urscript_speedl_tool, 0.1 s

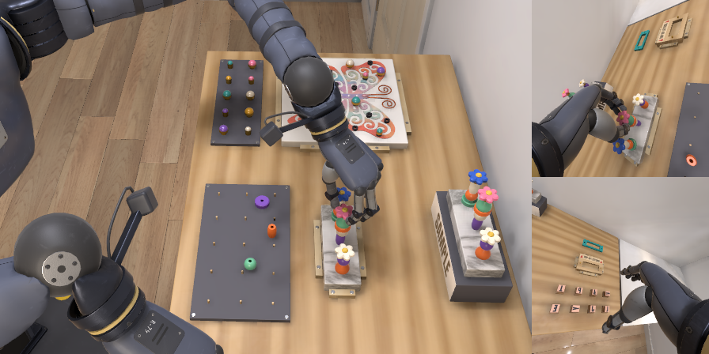R -78 647 299, 0 100 0, 91 0 -41, 96, tips 15 -12 123, 21 106 124, 4 106 125, -13 107 122, -28 104 102. L 130 787 664, 0 100 0, -72 0 70, 23, tips 14 -27 124, 24 -65 125, 6 -66 126, -10 -41 57, -22 -41 52. Camera 890, 0 73 68, 100 0 0

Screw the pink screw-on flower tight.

speedl(in_tool([0.000, 0.000, 0.000, 0.00, 0.00, 0.00]), a=5) # right
rq_move(0) # right
set_thumb([0.000, 0.000, 0.000]) # right
set_index([0.000, 0.000, 0.000]) # right
set_middle([0.000, 0.000, 0.000]) # right
set_ring([0.000, 0.000, 0.000]) # right
set_little([0.000, 0.000, 0.000]) # right
speedl(in_tool([0.000, 0.001, -0.004, -0.02, -0.01, 1.40]), a=5) # left
rq_move(232) # left
set_thumb([0.000, 0.000, 0.000]) # left
set_index([0.000, 0.000, 0.000]) # left
set_middle([0.000, 0.000, 0.000]) # left
set_ring([0.000, 0.000, 0.000]) # left
set_little([0.000, 0.000, 0.000]) # left
